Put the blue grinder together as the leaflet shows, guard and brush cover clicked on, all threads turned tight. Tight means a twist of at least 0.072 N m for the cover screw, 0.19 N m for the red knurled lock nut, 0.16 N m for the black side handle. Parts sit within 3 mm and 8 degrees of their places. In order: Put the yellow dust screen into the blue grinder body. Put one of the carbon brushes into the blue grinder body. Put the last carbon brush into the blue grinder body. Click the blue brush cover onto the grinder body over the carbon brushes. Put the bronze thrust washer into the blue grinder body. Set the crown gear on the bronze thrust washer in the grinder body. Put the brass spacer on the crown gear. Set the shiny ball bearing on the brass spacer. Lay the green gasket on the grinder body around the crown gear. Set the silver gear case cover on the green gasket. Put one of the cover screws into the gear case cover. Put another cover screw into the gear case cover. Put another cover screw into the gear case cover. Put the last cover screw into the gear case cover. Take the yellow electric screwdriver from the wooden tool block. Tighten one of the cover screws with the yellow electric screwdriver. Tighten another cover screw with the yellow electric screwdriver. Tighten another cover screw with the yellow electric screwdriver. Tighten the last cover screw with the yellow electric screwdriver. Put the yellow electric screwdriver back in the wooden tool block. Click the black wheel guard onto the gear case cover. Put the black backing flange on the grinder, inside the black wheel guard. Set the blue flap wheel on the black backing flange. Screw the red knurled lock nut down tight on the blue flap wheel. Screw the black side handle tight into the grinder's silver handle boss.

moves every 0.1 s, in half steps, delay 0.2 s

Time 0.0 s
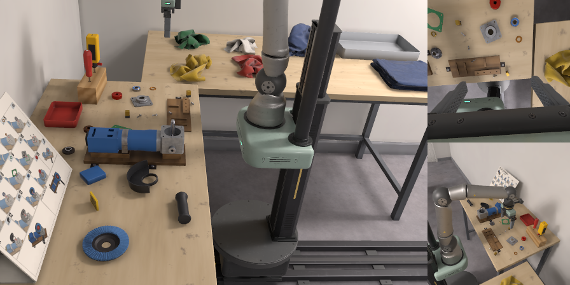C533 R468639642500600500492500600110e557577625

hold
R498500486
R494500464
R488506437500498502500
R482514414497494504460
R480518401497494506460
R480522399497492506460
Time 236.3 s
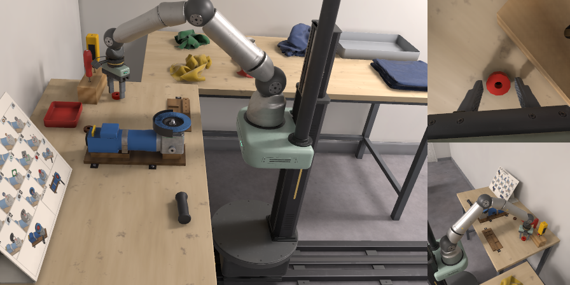C533 R419708639500600500422500562054e496609612

R500500500500500500460
R500500500500500500460
R500500500500500500460
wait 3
R500488500
R503474496
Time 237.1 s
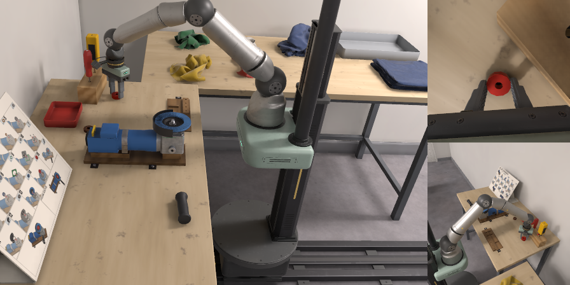C533 R419708639500600500422500562039e496609612

R516460476500490500500
R530450454500478500500
R543442434500460500500e557450477
R551444425498446500500e564448480
R554450422500438498500
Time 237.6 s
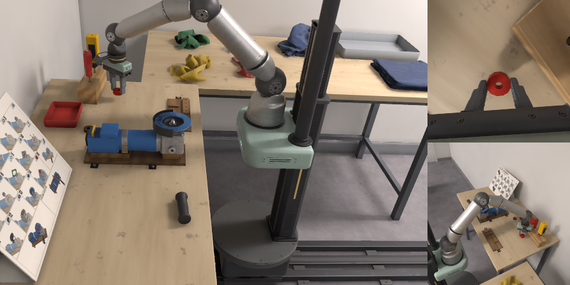C533 R423700634499600500417499555039e502603611

R553456424500434498500
R549460425500432500500
R546464431500432500500
R546468433500434498500
R546470433500434498500
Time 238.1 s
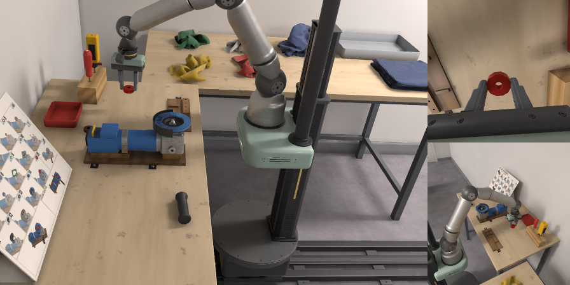C533 R437686612499600500400499499039e520591608

R546470433500434500500
R545472435498434500500
R545474435498434500500
R544476432500434500500
R546478429500432500500
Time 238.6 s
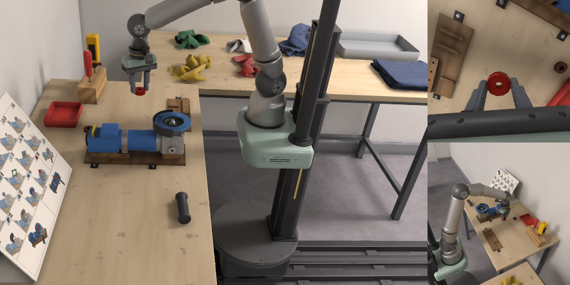C533 R450678594500600500422500438039e532584609

R548478429500432498500
R549478427500434498500
R552480421500434500500
R554482418500434500500
R559486415498436500500
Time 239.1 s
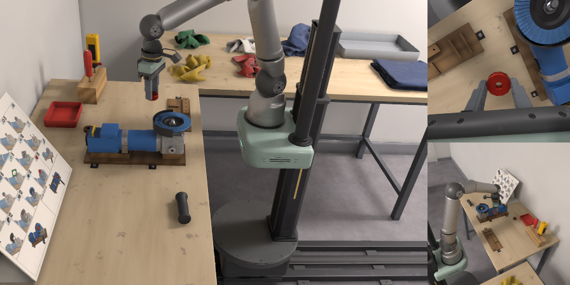C533 R463672574500600500476500403039e540582609

R557494414498444500500
R554502420500454500500
R538514442500472500500e504504478
R522520465
R511514486
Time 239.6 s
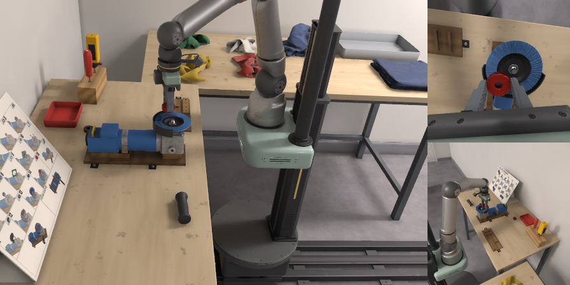C533 R479669551500600500532500405039e544581606

hold
hold
hold
R500506502487498496500
R499514504477498492500
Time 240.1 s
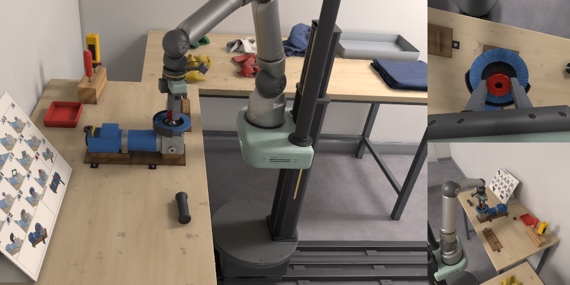C533 R482672546500600500536500407039e544582604

R497512506483500495500
R500508500
R503504496
R503502492502500500500
R501502494513500504500
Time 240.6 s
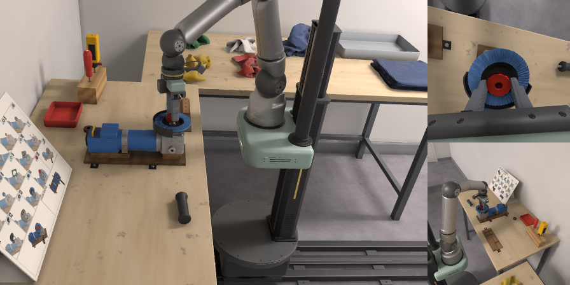C533 R482674547504599488537488408039e545581606

R500502498521500508500
R500504498515500507500
R500504500
R502504500
hold
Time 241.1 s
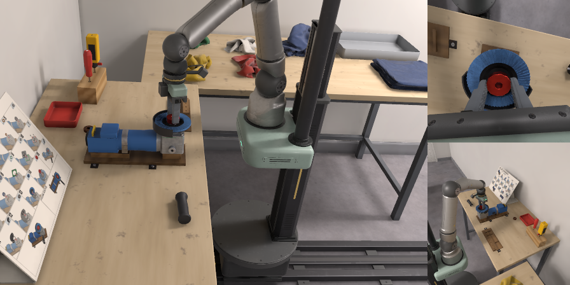C533 R482675546499600500537500407039e544582603

R500502500
hold
hold
R500502500500536498500
R500502500500574498500
R500502500500594500500
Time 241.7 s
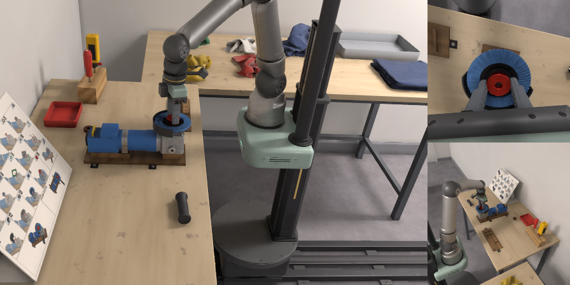C533 R482675546499600500533500406039e544582603

R500502500500604500500
R500502500500608500500
R500502500500608500500
R500502498500610500500
R500502498500610500500
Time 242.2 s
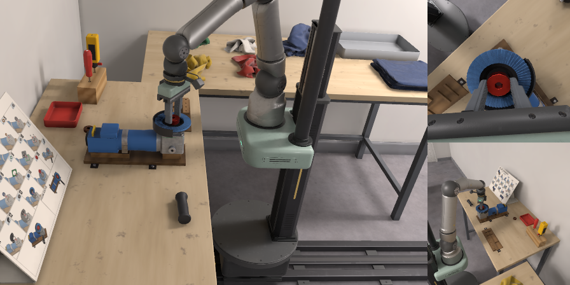C533 R482676546499600500442500418038e545582602

R500502498500608500500
R500502500500608500500e508500487
R498502500500608500500
R498502498500608500500
R498502498500610500500
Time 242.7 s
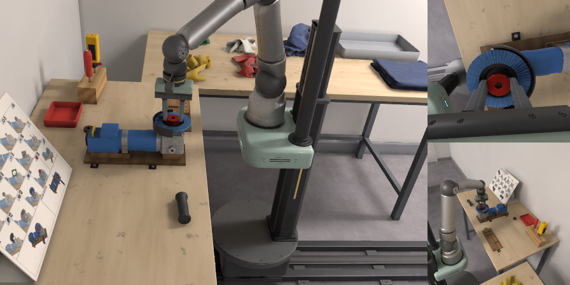C533 R482676546500600501400500510038e546582600

R498502500500610500500
R498502500500608500500
R498502500500608500500
R498502500500608500500
R498502500500608500500
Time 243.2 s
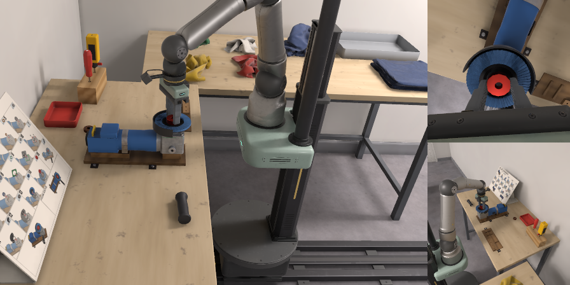C533 R482676546501600501459500591038e547582598

R498502500500610500500e512502488
R498502500500610500500
R498502500500608500500
R498502500500608500500
R498502500500608500500
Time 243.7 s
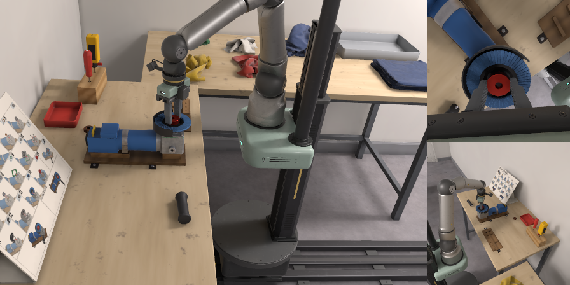C533 R482676546501600500559500581038e549583595

R498502500500608500500
R500502500500608500500
R500502500500610500500
R500502500500610500500e513504482
R500502500500604500500
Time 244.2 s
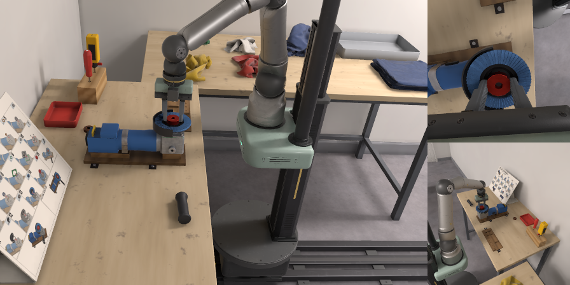C533 R482676546500600499599500490038e552583593

R500502500500580500500
R500502500500554500500
R500502500500544500500e514506478
R500504500500544498500e534520445
R500504500500544498500e551536415
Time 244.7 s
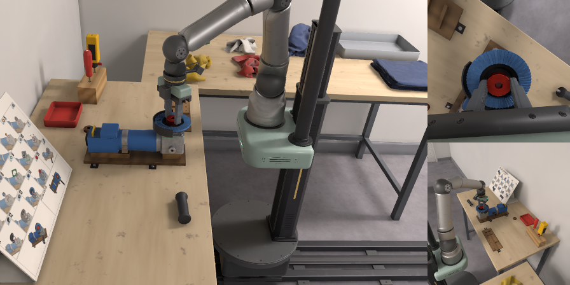C533 R482676546500600499564500423038e554584590

R500504502500544500500e560552397
R500504502502546500500e558572382
R500504502502546500500e550598372
R500502500500536500500e536596393
R500502500500518500500
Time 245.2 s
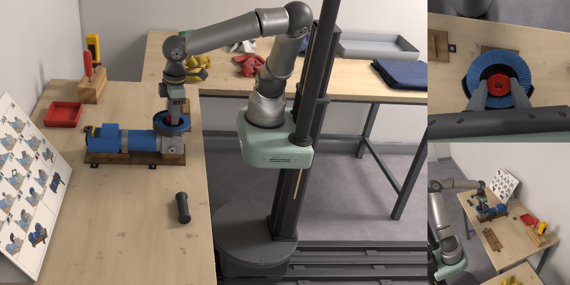C533 R482676546500600499525499403038e568595567

hold
hold
R500502500500500500510
R500502500500500500509
hold
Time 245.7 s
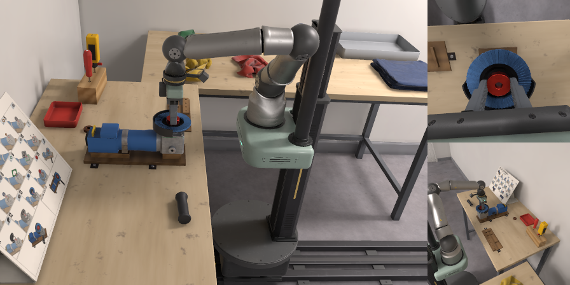C533 R482676546500600499513499401038e572607553

hold
R500500500500484500500e504512490
R500498500500450500500e501508494
R500500500500422500500
R500500502500406500500
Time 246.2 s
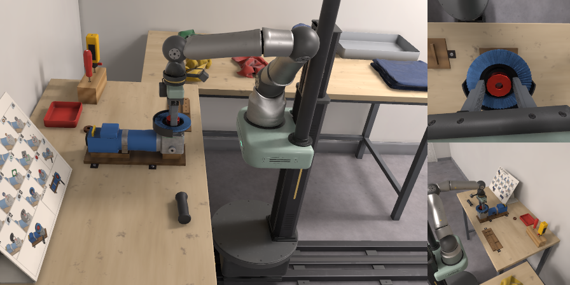C533 R482676546499600499523500403047e572608552

R500500500500398500500e485448554
R500500500500396500500
R500498500500396500500
R500498500500396500500
R500500500500396500500
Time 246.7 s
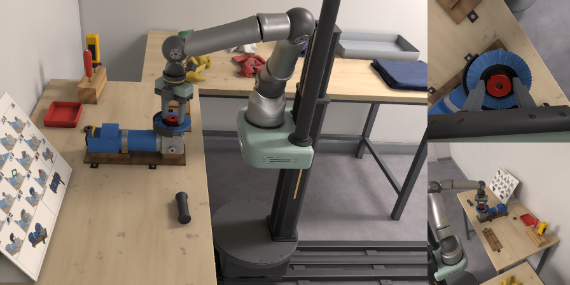C533 R482676546500600499592499461047e569598563

R500500500500396500500
R500500500500396500500e477476539
R500500500498396500500
R500500500500396500500
R500498500500398500500e481488527
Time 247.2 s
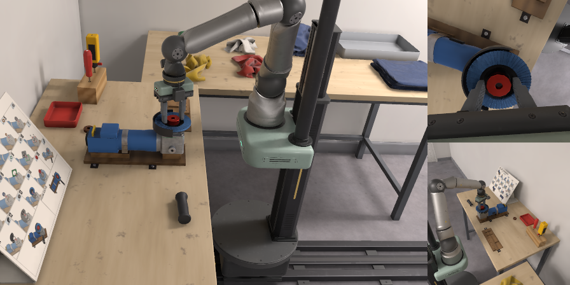C533 R482676546501600500582500557047e563590576

R500500498500398500500
R500500500500396500500
R500500502500396500500
R500500500500396500500e487494518
R500500500500396500500
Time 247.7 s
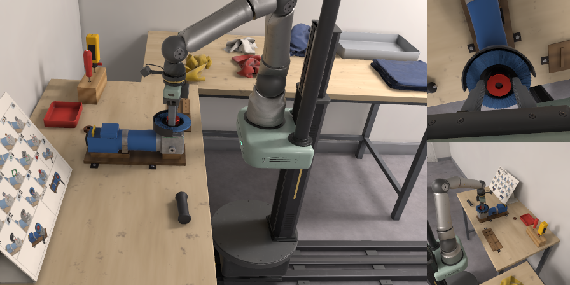C533 R482676546501600500496500600047e557586585

R500500500500396500500
R500500500500396500500
R500500500500396500500
R500500500500396500500e492498509
R500500500500396500500
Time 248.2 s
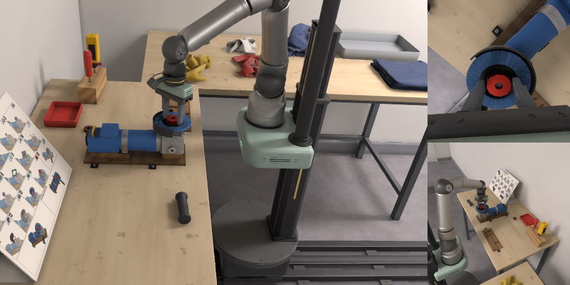C533 R482676546500600500413500549047e553584590

R500500498500396500500
R500500502500396500500
R500500500500396500500
R500500500500396500500
R500500500500396502500e497498506
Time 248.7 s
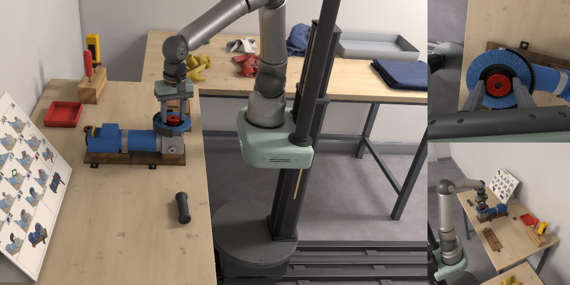C533 R482676546500600500412500453047e551583594

R500500500500396500500
R500500500500400500500
R498500502500410500500
R502500500500432500500
R502500498500466500500
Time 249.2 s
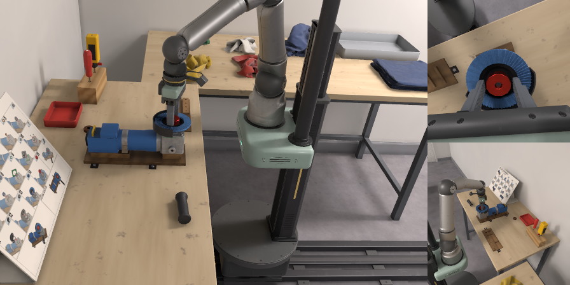C533 R482676546499600500490500400047e549582596

R500500500500492500460
R500500500500500500460
R500500500500502500462
hold
hold
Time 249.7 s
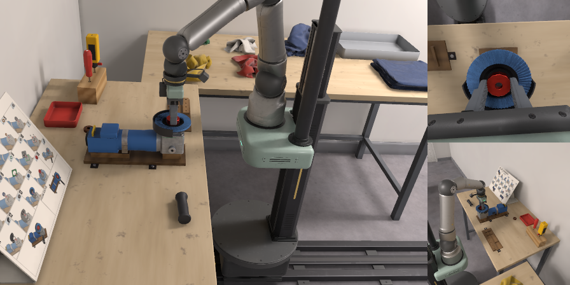C533 R482676546499600500513500401038e548582597

hold
R500500500500536500500
R500500500500572500500
R500500500500590500500e508502487
R500500500500602500500
R500500500500606500500
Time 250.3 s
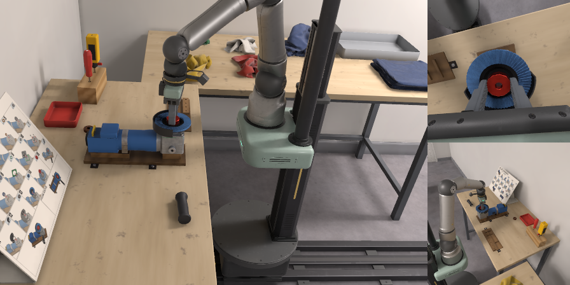C533 R482676546499600500486500401038e549582597

R500500500500606500500
R500500500500606500500
R500500500500604500500e511504486
R500500500500604500500
R500500500500606500500
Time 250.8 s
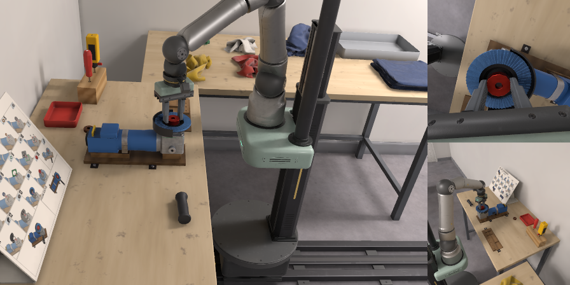C533 R482676546500600501409500459038e551583594

R500500500500606500500
R500500500500606500500e511504482
R500502500500606500500
R500502500500606500500
R500502500500606500500
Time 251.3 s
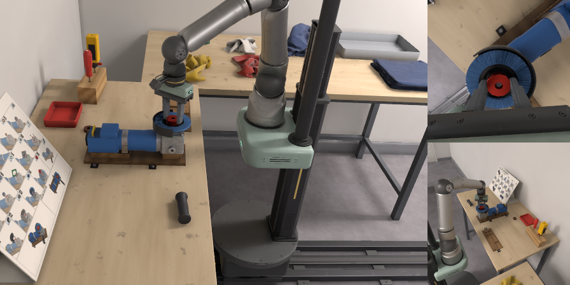C533 R482676546500600501417500556038e553584590

R500502500500606500500e516508476
R500502500500606500500
R500502500500604500500
R500502500500606500500e517512470
R500502500500606500500
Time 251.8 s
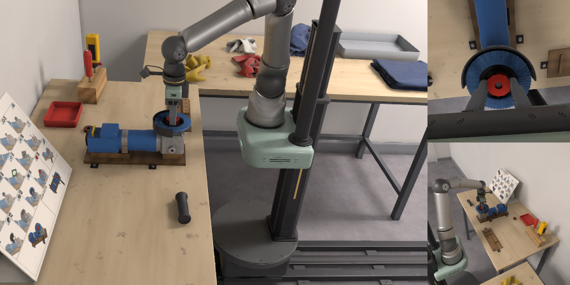C533 R482676546501600500505500600038e557586584

R500502500500606500500
R500502500500606500500e523520461
R500502500500606500500
R500502500500604500500
R500502500500606500500
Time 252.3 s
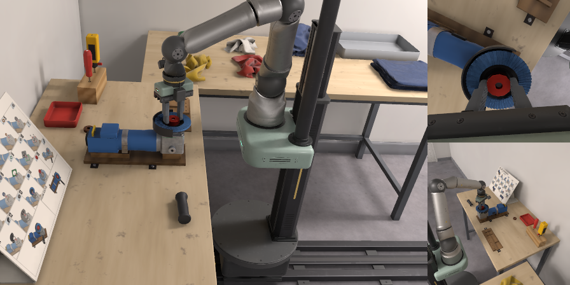C533 R482676546500600499588500548038e563589576

R500502500500606500500e523536449
R500502500500606500500
R500502500500606500500
R500502500500604500500
R500502500500602500500
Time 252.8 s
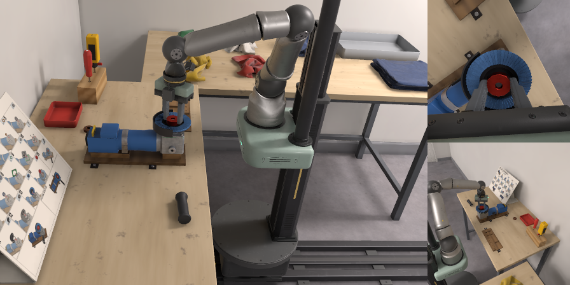C533 R482676546500600499586500450038e569598563

R500502500500588500500
R500502500500572500500e508554453
R500502500500552500500e506568442
R500502500500524500500
hold
